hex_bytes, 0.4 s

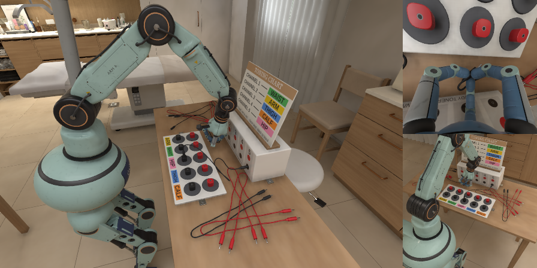R 37 581 765, -22 96 20, 15 -17 97, 9, tips 0 -10 133, 10 6 129, -13 9 132. Base. Camera 612, -1 57 82, 100 2 0

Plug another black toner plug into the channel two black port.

84182D701800800800FFF800800800800800800800800800800800800
